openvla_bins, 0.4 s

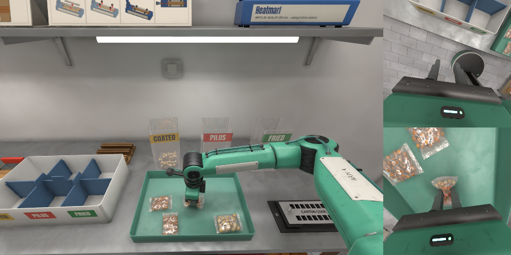R 7 296 634, 0 82 57, 11 -57 81, 19. L -506 193 270, -2 73 68, 99 -10 14, 36. Base. Head -9 34. Camera 1438, 0 -82 -57

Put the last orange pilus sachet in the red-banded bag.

136 75 110 128 125 126 43 128 128 128 128 128 128 83 128 128 128 128 128
